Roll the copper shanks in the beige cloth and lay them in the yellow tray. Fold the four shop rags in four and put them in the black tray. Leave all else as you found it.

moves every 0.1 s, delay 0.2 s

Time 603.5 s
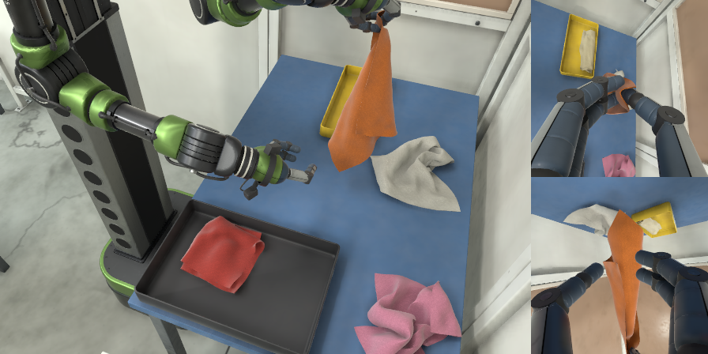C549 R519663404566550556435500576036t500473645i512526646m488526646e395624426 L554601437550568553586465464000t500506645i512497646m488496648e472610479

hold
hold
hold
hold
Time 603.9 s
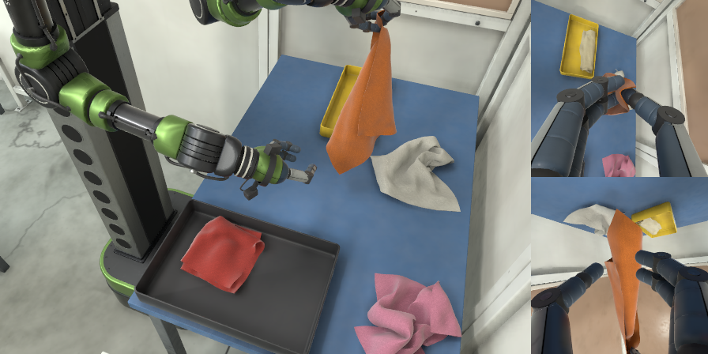C549 R519663404566550556435500576036t500473645i512526646m488526646e395624426 L554601437550568553586465464000t500506645i512497646m488496648e472610480

hold
hold
hold
hold
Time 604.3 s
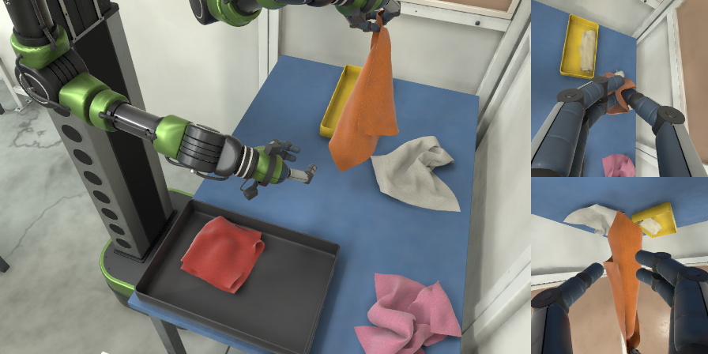C549 R519663404566550556435500576036t500473645i512526646m488526646e395624426 L554601437550568553586465464000t500506645i512497646m488496648e472610480

hold
hold
hold
hold
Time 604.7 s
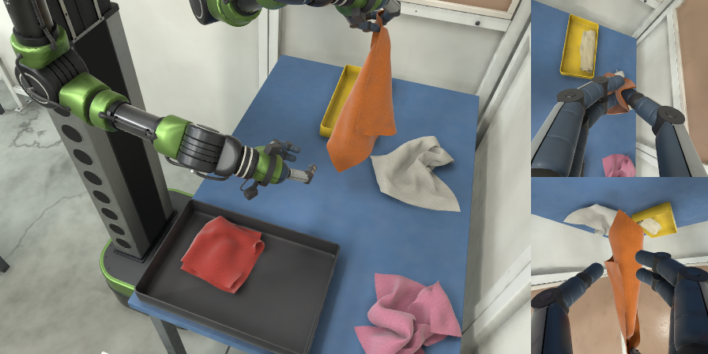C549 R519663404566550556435500576036t500473645i512526646m488526646e395624426 L554601437550568553586465464000t500506645i512497646m488496648e472610480

hold
hold
hold
hold
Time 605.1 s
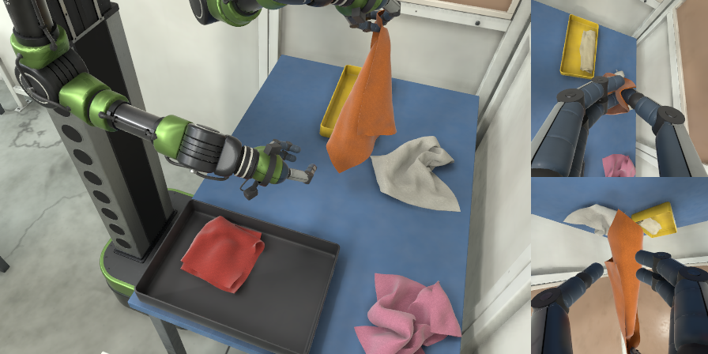C549 R519663404566550556435500576036t500473645i512526646m488526646e395624426 L554601437550568553586465464000t500506645i512497646m488496648e472610480

hold
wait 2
R504499503500500499500t500496500i500504500m500504500
R510499505t500487500i500513500m500512500
R517498508501500498500t500484500i500517500m500516500
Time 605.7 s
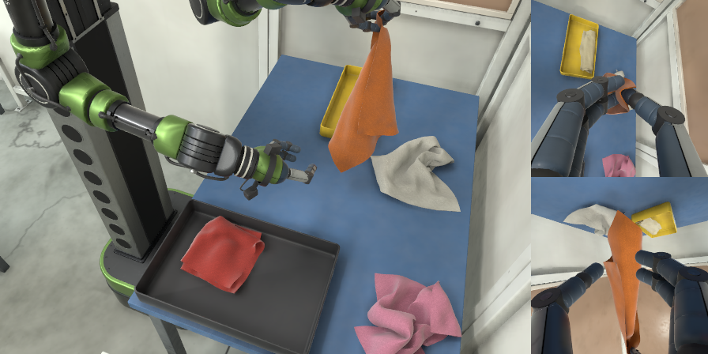C549 R519663404566550556435500576036t500473645i512526646m488526646e395624426 L554601437550568553586465464000t500506645i512497646m488496648e472610480

R523498509i500513500
R526498511502500498500
R528497511502500498500
R528497511502500497500
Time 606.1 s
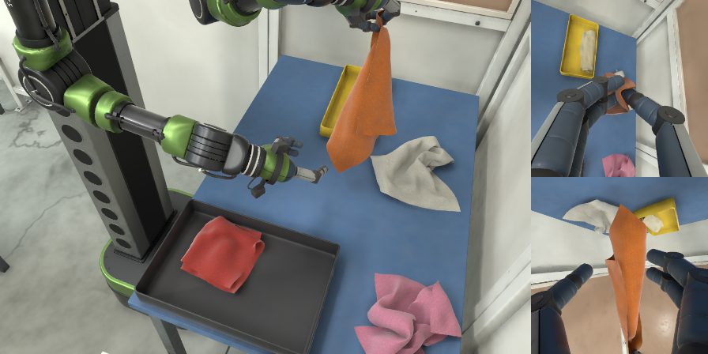C549 R524663406567549557435500576065t500458645i512541647m488540646e398624424 L554601437550568553586465464000t500506645i512497646m488496648e472610480

R528497511
R528498512501501497500
R528497512501501498500
R528497512502500498500
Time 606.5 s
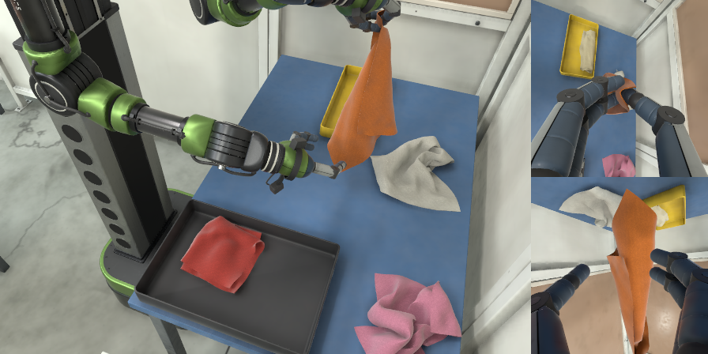C549 R533662409568546558435500576069t500456645i512543646m488543646e404624421 L554601437550568553586465464000t500506645i512497646m488496648e472610480

R528497511502500498500
R527497512502500497500
R525498514
R522499518
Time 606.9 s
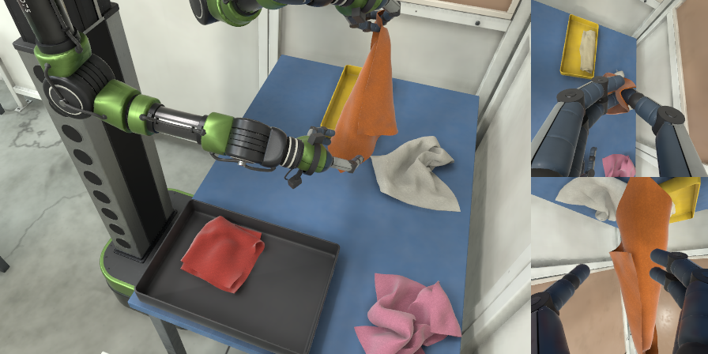C549 R543662413569543558435500576069t500456645i512543646m488543646e411624419 L554601437550568553586465464000t500506645i512497646m488496648e472610480

R520499522
R516499525
R514499528
R511499529
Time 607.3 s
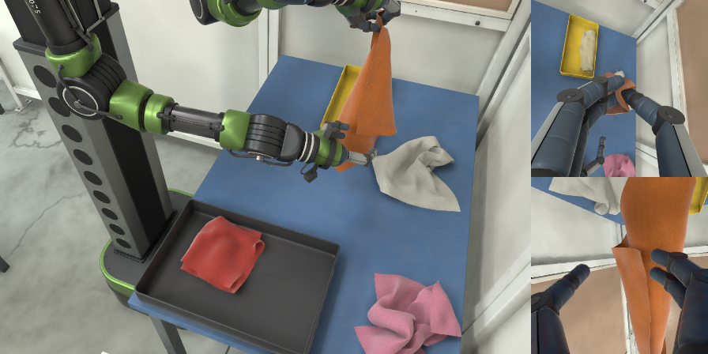C549 R551661417570541559435500576069t500456645i512543646m488543646e417624418 L554601437550568553586465464000t500506645i512497646m488496648e472610480

R510499530
R508499530
R508499530
R506499526
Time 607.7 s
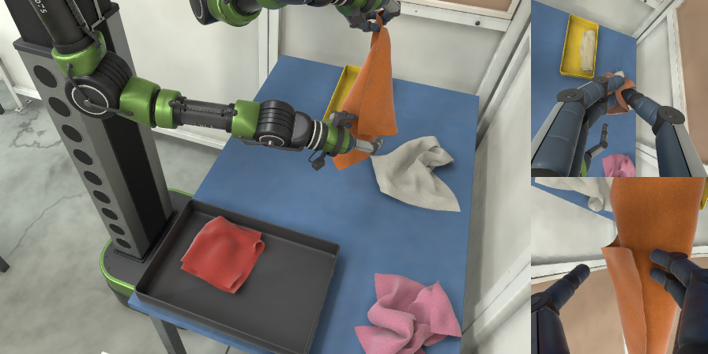C549 R555661426570541559436500576069t500456645i512543646m488543646e420623418 L554601437550568553586465464000t500506645i512497646m488496648e472610480

R504499521
R502499514
hold
hold
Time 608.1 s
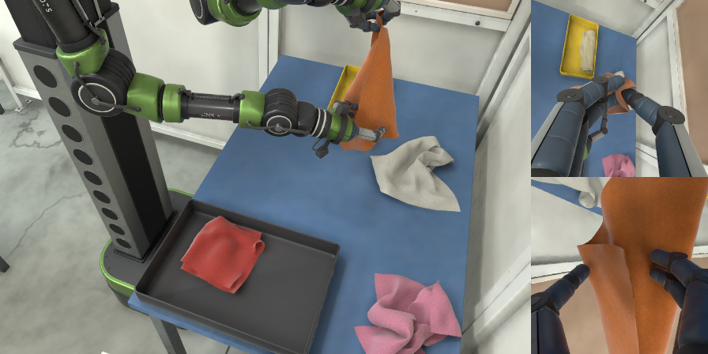C549 R558661435570541559436501576069t500456645i512543646m488543646e422623420 L554601437550568553586465464000t500506645i512497646m488496648e472610480

hold
hold
hold
hold
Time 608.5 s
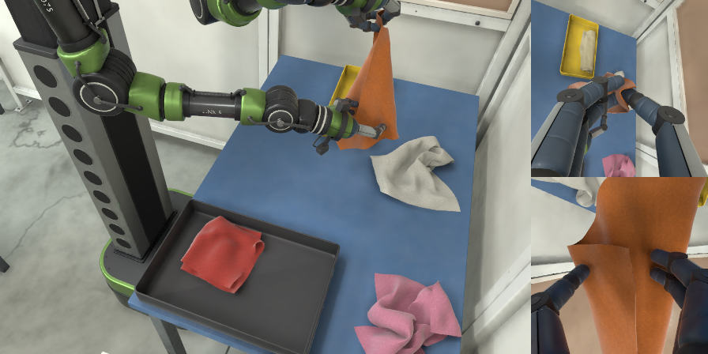C549 R558661436570541559435501576069t500456645i512543646m488543646e423623420 L554601437550568553586465464000t500506645i512497646m488496648e472610480

hold
hold
hold
hold
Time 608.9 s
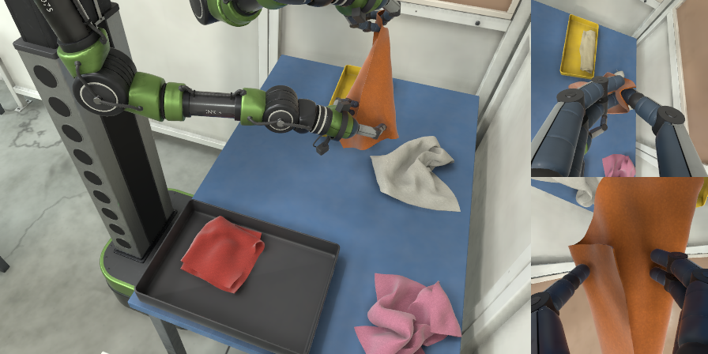C549 R558661436570541559435501576069t500456645i512543646m488543646e423623420 L554601437550568553586465464000t500506645i512497646m488496648e472610480

hold
hold
hold
hold
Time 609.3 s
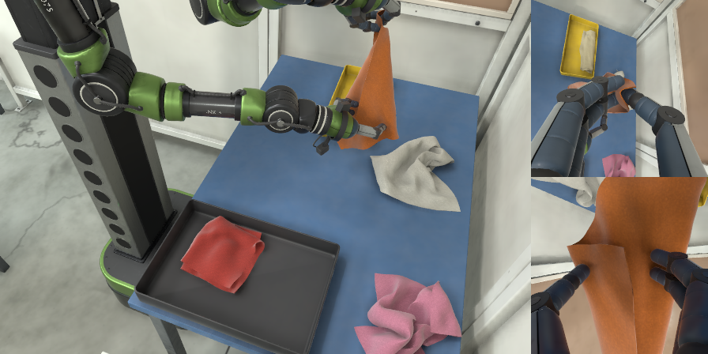C549 R558661436570541559435501576069t500456645i512543646m488543646e423623420 L554601437550568553586465464000t500506645i512497646m488496648e472610480

hold
hold
hold
hold
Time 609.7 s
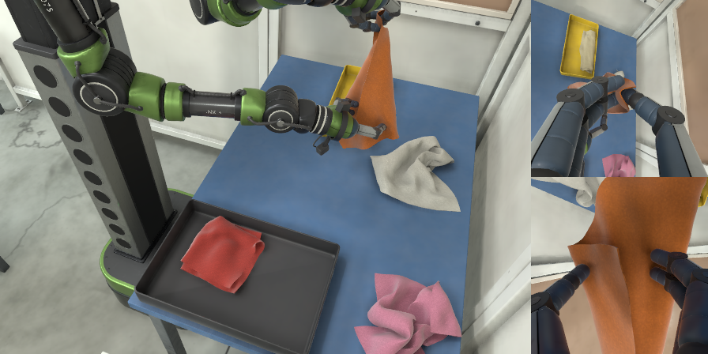C549 R558661436570541559435501576069t500456645i512543646m488543646e423623420 L554601437550568553586465464000t500506645i512497646m488496648e472610480

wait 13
R499500501500502500500t500506500i500494500m500494500
R499500500500504500500t500512500i500488500m500488500
R498501501500507500500t500508500i500493500m500493500
R498500500500509500500t500509499i500493499m500493499
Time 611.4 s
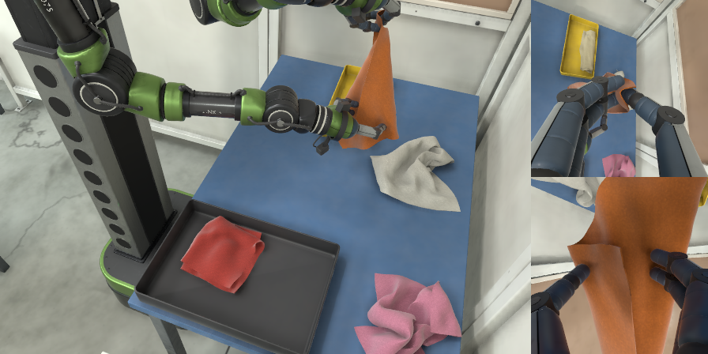C549 R558661436570541558436500577068t500457645i512542646m488542646e423623420 L554601437550568553586465464000t500506645i512497646m488496648e472610480

R497500501500511500500t500517496i500487498m500487498
R497499500501512499500t500523493i500481496m500481496
R498499500501512499500t500518495
R499498499500512499500t500507499i500492499m500492499
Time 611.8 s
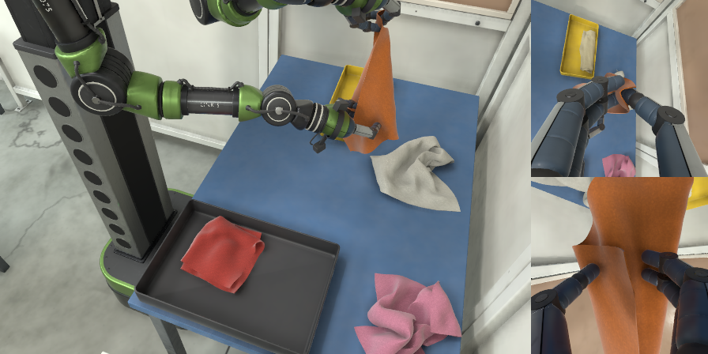C549 R558662436575541552443500582042t500471644i512530646m488530646e421623421 L554601437550568553586465464000t500506645i512497646m488496648e472610480

R499498499500511499500t500499503m500498502
R498499499500511498500t500496504i500501502m500501502
R498500500501511497500t500496503i500502502m500501502
R498500500502511496500
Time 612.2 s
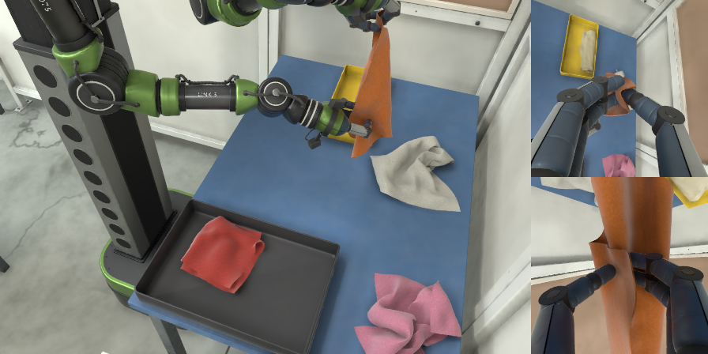C549 R558662435581540542454500589013t500487641i512516643m488516644e419623421 L554601437550568553586465464000t500506645i512497646m488496648e472610480

R498500500502510494500t500498501i500501501m500501501
R498500500502510494500t500498501
R498500500502509494500t500498501i500501501
R498500501502509494500m500501501
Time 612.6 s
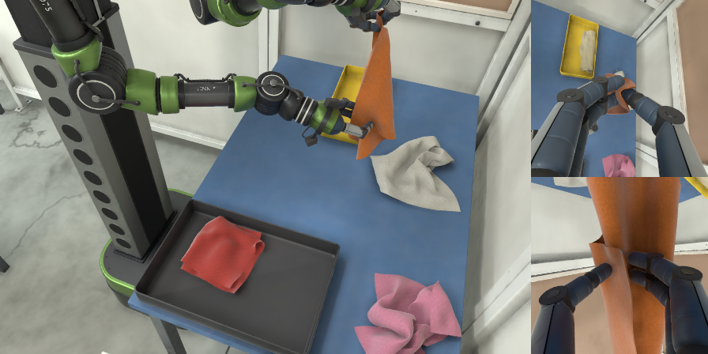C549 R558662435587536532465500594018t500483644i512518645m488518646e419624422 L554601437550568553586465464000t500506645i512497646m488496648e472610480

R499500501502510493500
R499500501501510493500
R499500500501508494500
R499499501501506496500
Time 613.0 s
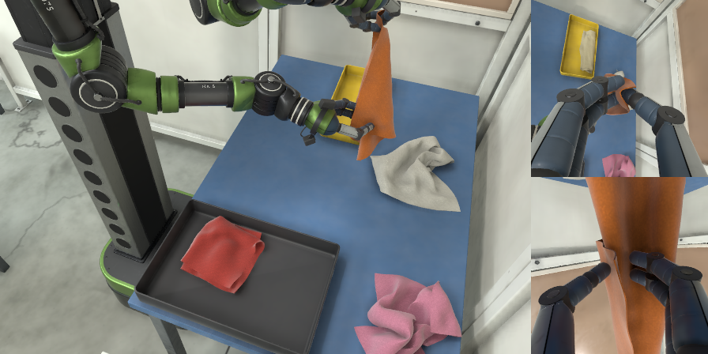C549 R557662434593530523475500597021t500481645i512519646m488519647e419623423 L554601437550568553586465464000t500506645i512497646m488496648e472610480

R499499501501504497500t500499501
hold
hold
hold
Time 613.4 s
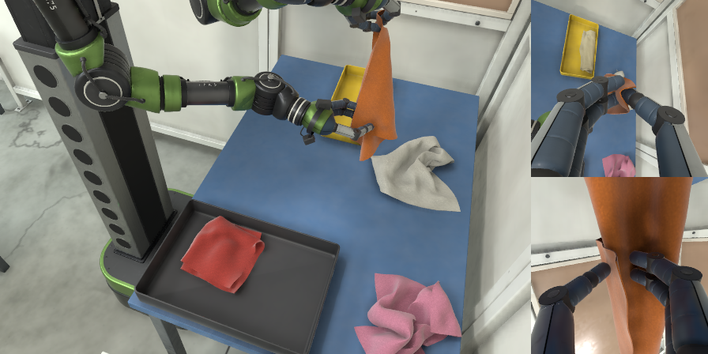C549 R557662434596524516483500599021t500481645i512519646m488519647e420623424 L554601437550568553586465464000t500506645i512497646m488496648e472610480

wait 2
R496499500t500502499i500498500m500498499
R493499500499500501500t500509497i500493498m500493498
R490499499t500516493i500487496m500487496
R490498499t500520491i500484494m500484494
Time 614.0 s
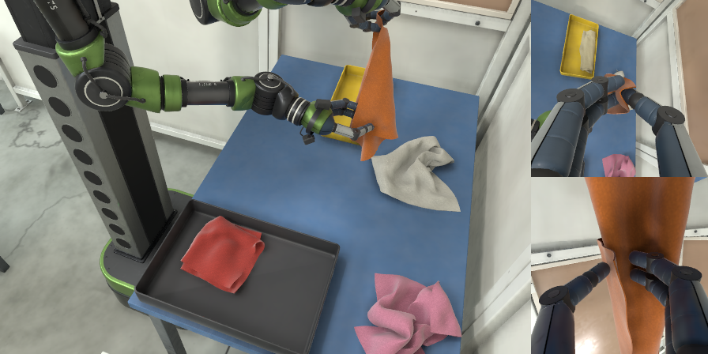C549 R557662434596524515484500599020t500481645i512518646m488518646e420623424 L554601437550568553586465464000t500506645i512497646m488496648e472610480

R492499500t500515493i500487495m500487495
Rt500512495i500490496m500490496
hold
Rm500489496 L500500501
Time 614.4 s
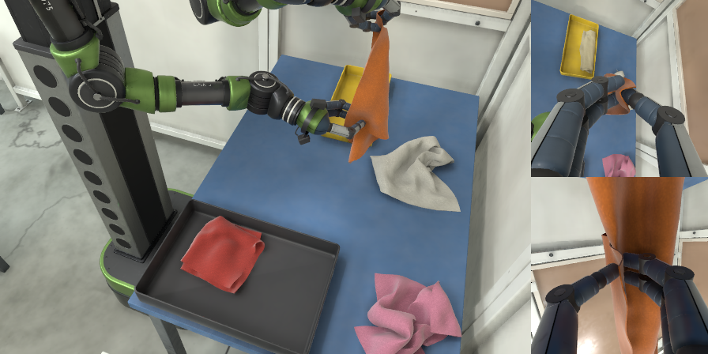C549 R554662434596525515484500599000t500493641i512509643m488510644e418624423 L554601437550568553586465464000t500506645i512497646m488496648e472610480

Ri500489496
Rt500512494
Rm500488495
Rt500513494
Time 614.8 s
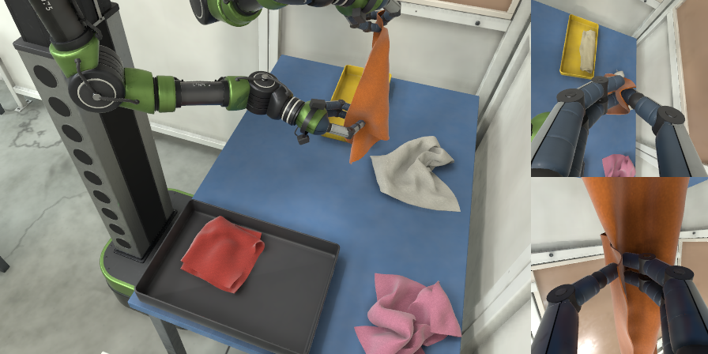C549 R554662434596524515484500599000t500493641i512510644m488510644e417624423 L554602437550568553586465464000t500506645i512497646m488496648e472610480

hold
Ri500488495
hold
hold
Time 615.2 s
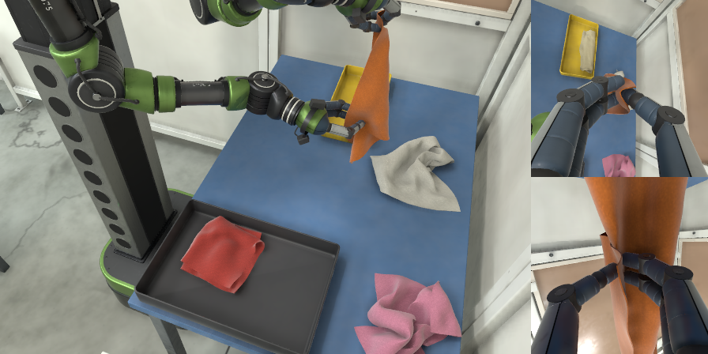C549 R554662434596524515484500599000t500493642i512510644m488510644e417624423 L554602437550568553586465464000t500506645i512497646m488496648e472610480

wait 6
R499499500i500489495
R499499499500501500500t500504498i500496498m500496498
R499498497500502500500t500491502i500507501m500507501
R499498495501504500500t500484504i500513502m500513502
R499498494t500482504i500514502m500514502
R498498493500503500500t500490502i500509501m500509501
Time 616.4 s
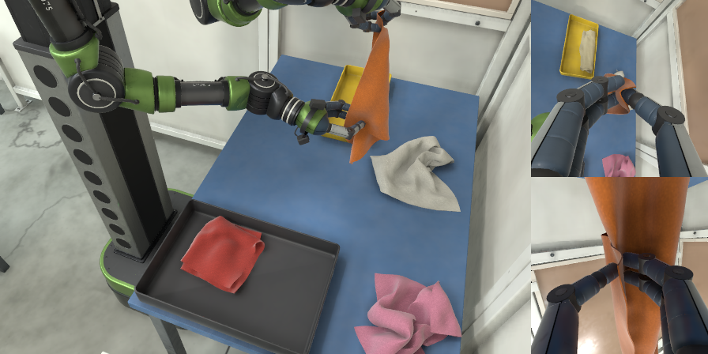C549 R554662433596525514485500599002t500491642i512510644m488511644e417624423 L554602437550568553586465464000t500506645i512497646m488496648e472610480

R498498491500502500500i500504501m500503501
R497498490
R498498489
R498498489
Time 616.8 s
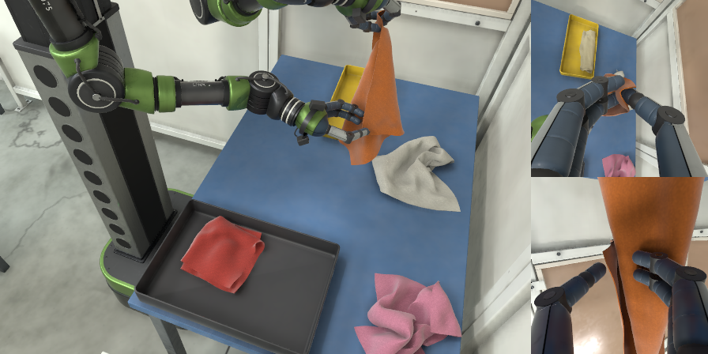C549 R554661431596525511488500599030t500476646i512523646m488523646e417624423 L554602437550568553586465464000t500506645i512497646m488496648e472610480

R498498489
R497498489
R497498489
R497498488
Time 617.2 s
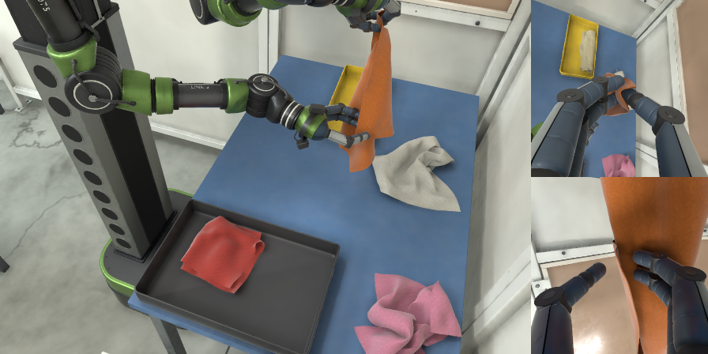C549 R553661427596524511489500599031t500476646i512524647m488523647e416624422 L554602437550568553586465464000t500506645i512497646m488496648e472610480

R497498488
R498498489
R498498489
R498498489
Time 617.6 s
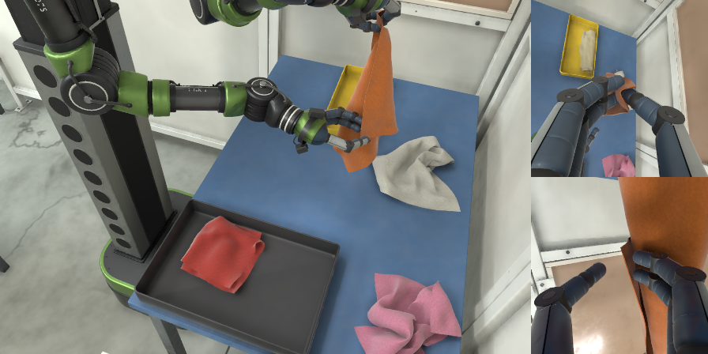C549 R553661423596525511489500599031t500476646i512524647m488523647e415624422 L554602437550568553586465464000t500506645i512497646m488496648e472610480

R498499491
R498499492
hold
hold
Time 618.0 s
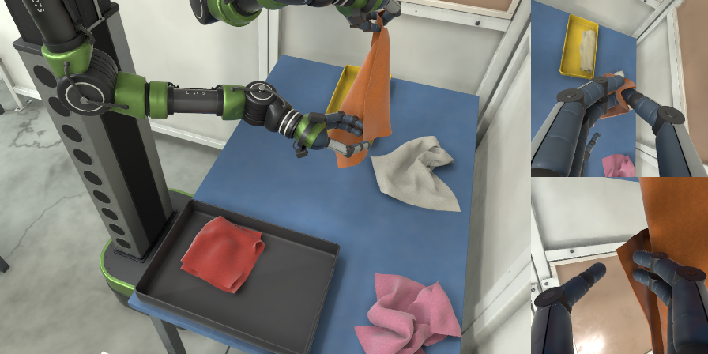C549 R552660419596525511489500599031t500476646i512524647m488523647e414624421 L554602437550568553586465464000t500506645i512497646m488496648e472610480

hold
hold
hold
hold
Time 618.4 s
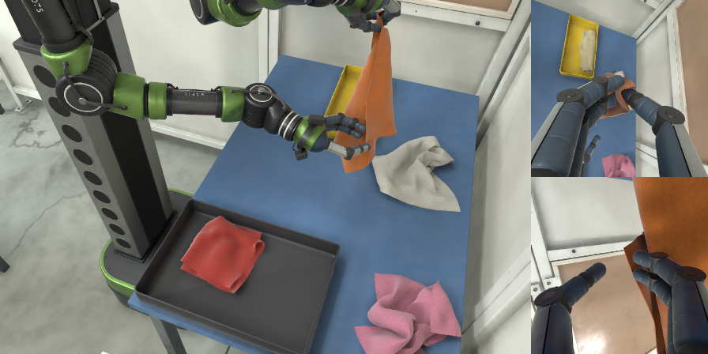C549 R552660418596525511489500599031t500476646i512524647m488523647e413624421 L554602437550568553586465464000t500506645i512497646m488496648e472610480

hold
hold
hold
hold
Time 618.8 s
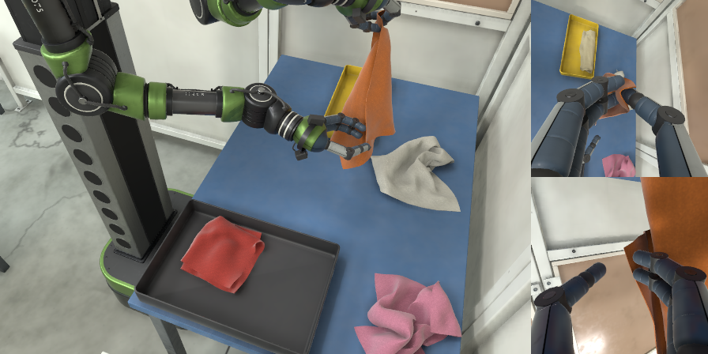C549 R552660418596525511489500599031t500476646i512524647m488523647e413624421 L554602437550568553586465464000t500506645i512497646m488496648e472610480

hold
hold
hold
hold
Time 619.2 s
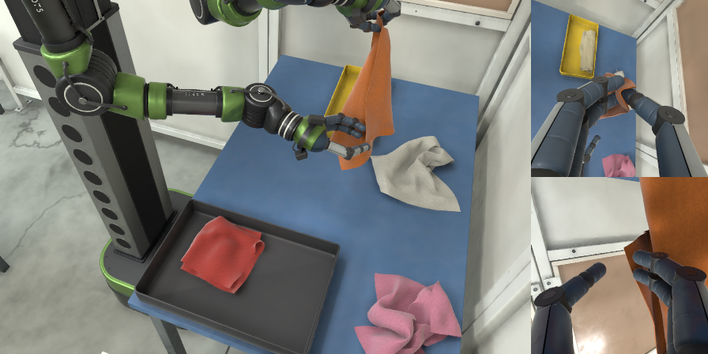C549 R552660418596525511489500599031t500476646i512524647m488523647e413624421 L554602437550568553586465464000t500506645i512497646m488496648e472610480

hold
hold
hold
hold
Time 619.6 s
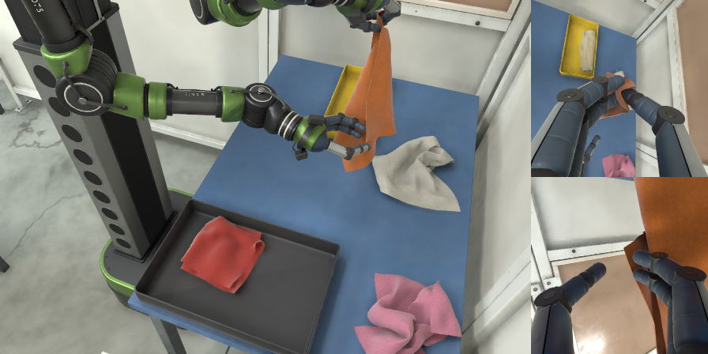C549 R552660418596525511489500599031t500476646i512524647m488523647e413624421 L554602437550568553586465464000t500506645i512497646m488496648e472610480

hold
hold
hold
hold
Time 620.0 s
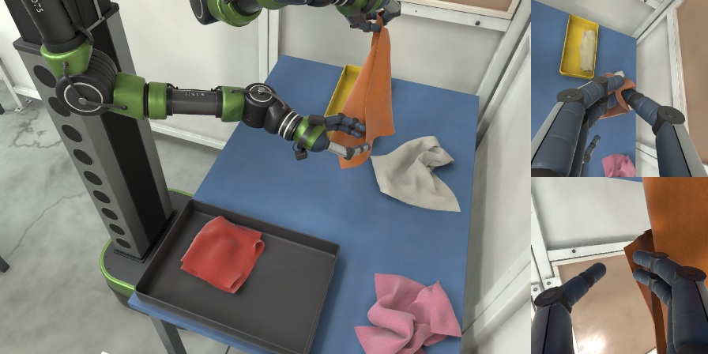C549 R552660418596525511489500599031t500476646i512524647m488523647e413624421 L554602437550568553586465464000t500506645i512497646m488496648e472610480

hold
hold
hold
hold
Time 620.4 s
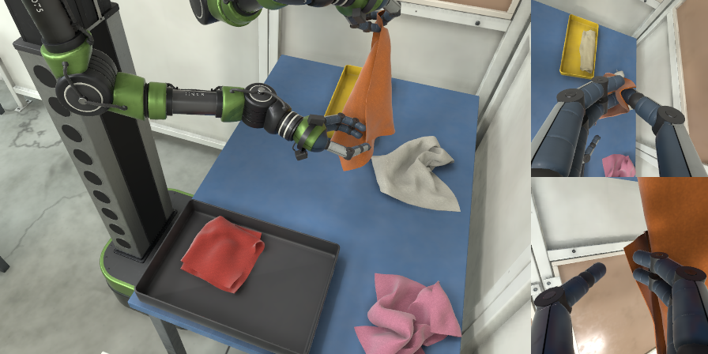C549 R552660418596525511489500599031t500476646i512524647m488523647e413624421 L554602437550568553586465464000t500506645i512497646m488496648e472610480

hold
hold
hold
hold
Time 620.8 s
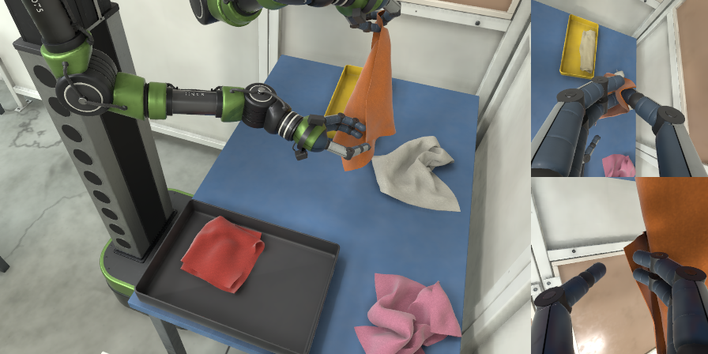C549 R552660418596525511489500599031t500476646i512524647m488523647e413624421 L554602437550568553586465464000t500506645i512497646m488496648e472610480

hold
hold
hold
hold
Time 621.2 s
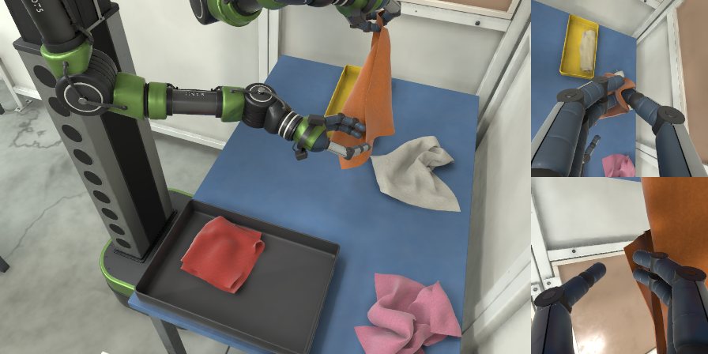C549 R552660418596525511489500599031t500476646i512524647m488523647e413624421 L554602437550568553586465464000t500506645i512497646m488496648e472610480

hold
hold
hold
hold
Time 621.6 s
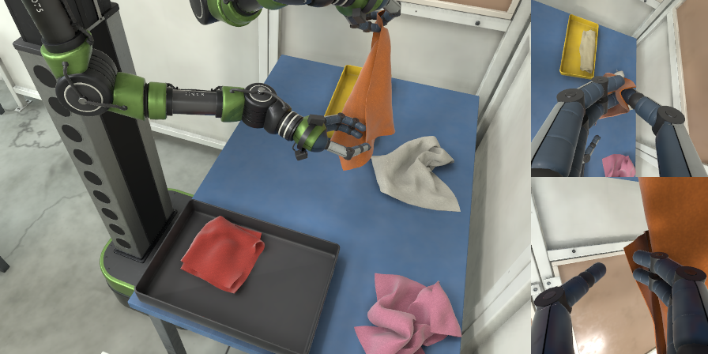C549 R552660418596525511489500599031t500476646i512524647m488523647e413624421 L554602437550568553586465464000t500506645i512497646m488496648e472610480

hold
hold
hold
hold
hold
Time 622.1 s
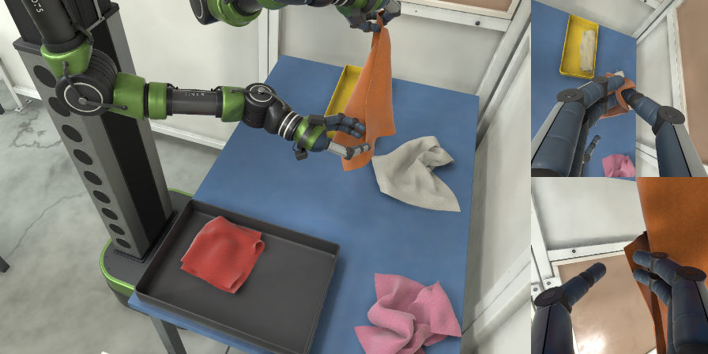C549 R552660418596525511489500599031t500476646i512524647m488523647e413624421 L554602437550568553586465464000t500506645i512497646m488496648e472610480

hold
hold
hold
hold
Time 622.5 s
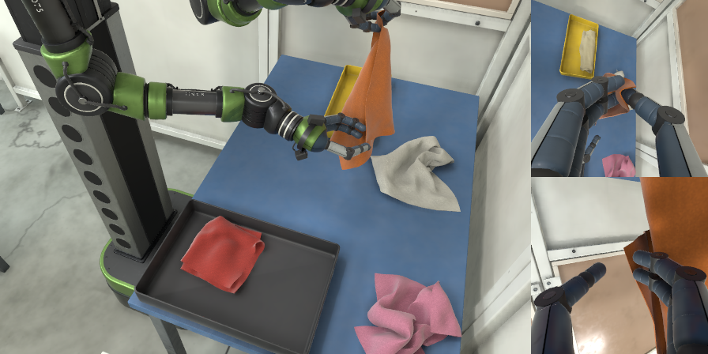C549 R552660418596525511489500599031t500476646i512524647m488523647e413624421 L554602437550568553586465464000t500506645i512497646m488496648e472610480

R499499502500498500500t500498500i500502500m500502500
R499499502499497501500t500489500i500510500m500511500
R499499504499494503500t500487500i500512500m500513500
R498499504498492505500t500490500
R498500505498491506500
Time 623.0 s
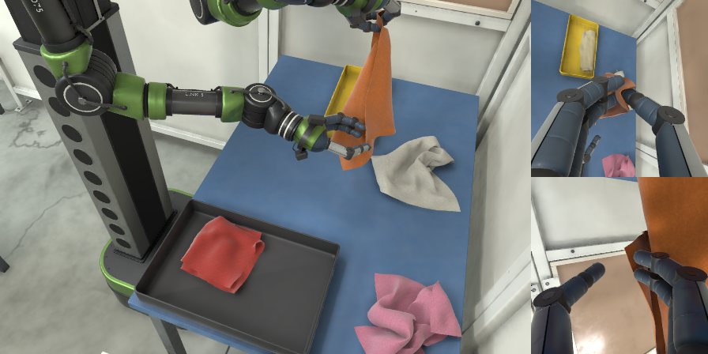C549 R552660418596525512487500599037t500472646i512526647m488526647e413624421 L554602437550568553586465464000t500506645i512497646m488496648e472610480

R498499506498490505500
R499499506498490505500
R499499506498490505500
R499499506498490506500
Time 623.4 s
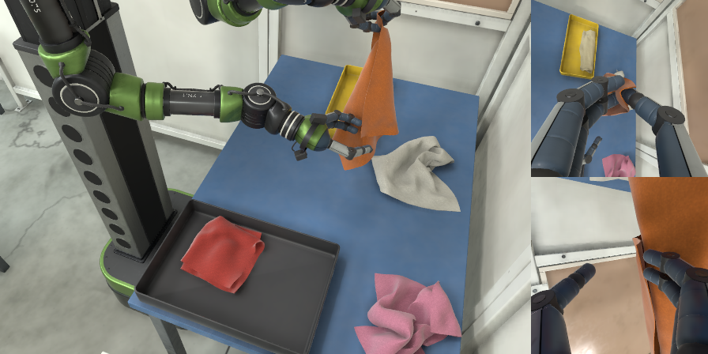C549 R552660420593531520478501598056t500463646i512535647m488536647e412624421 L554602437550568553586465464000t500506645i512497646m488496648e472610480

R499498506499490505500
R499499506499490505500
R499498507498489505500
R500499508498489505500
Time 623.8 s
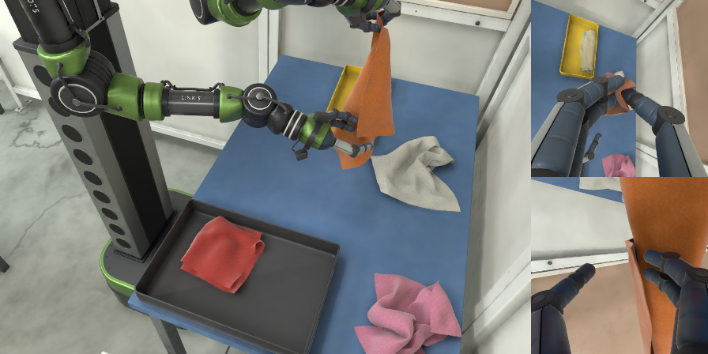C549 R552661422588537530467501595056t500463646i512536647m488536647e412624420 L554602437550568553586465464000t500506645i512497646m488496648e472610480

R502499511498489505500
R504500516499489503500
R507500520499489501500
R510500523499489500500
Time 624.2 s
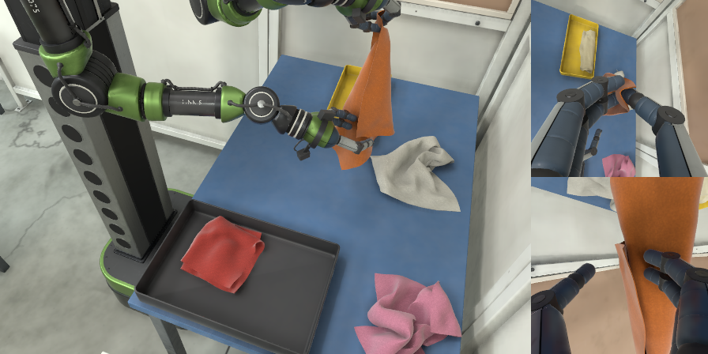C549 R552661424582542540456500590056t500463646i512536647m488536647e413624420 L554602437550568553586465464000t500506645i512497646m488496648e472610480

R512500525500489500500
R514500523500489500500
R516501519500490500500
R520500511
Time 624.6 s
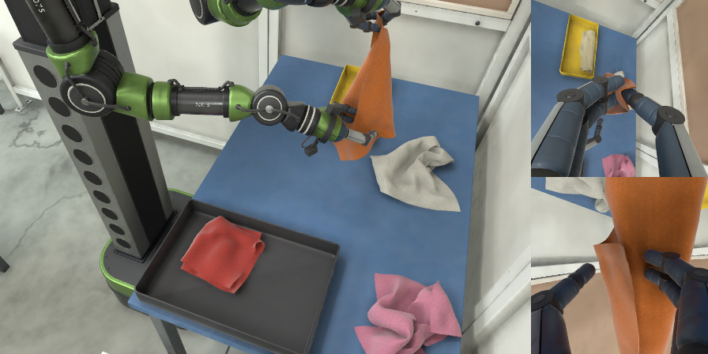C549 R555661431576543549445500584056t500463646i512536647m488536647e417624420 L554602437550568553586465464000t500506645i512497646m488496648e472610480

R522500502
R519499493
R514499486
R507499483
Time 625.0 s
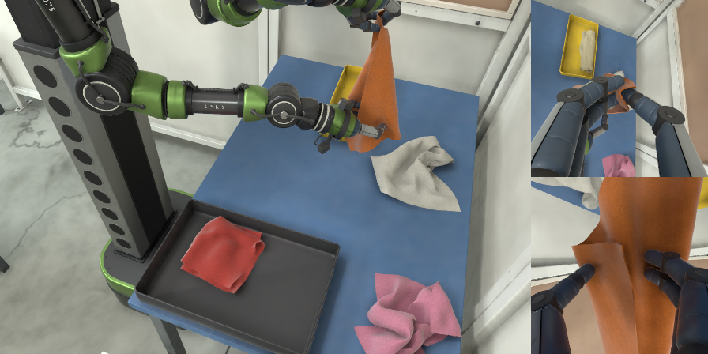C549 R561661435571543555438500579056t500463646i512536647m488536647e425623420 L554602437550568553586465464000t500506645i512497646m488496648e472610480

R501499484
R498499489
hold
hold
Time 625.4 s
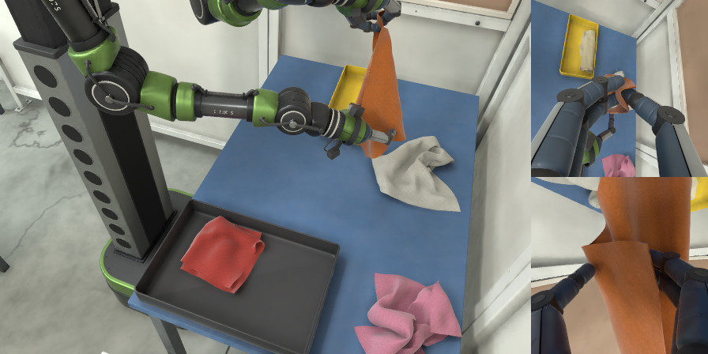C549 R565661431571543556438500579056t500463646i512536647m488536647e429622419 L554602437550568553586465464000t500506645i512497646m488496648e472610480

hold
hold
hold
hold
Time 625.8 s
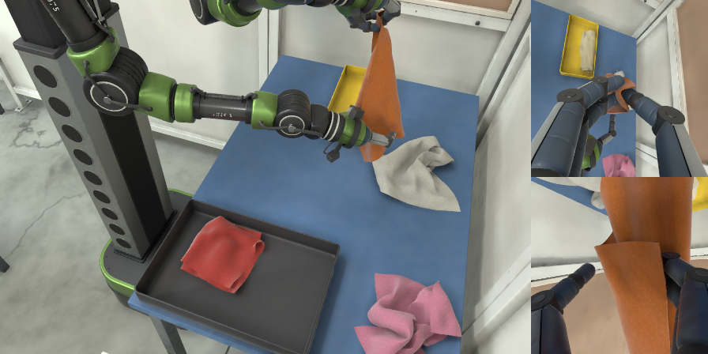C549 R564661429571543555438500579056t500463646i512536647m488536647e429622419 L554602437550568553586465464000t500506645i512497646m488496648e472610480

hold
hold
hold
hold
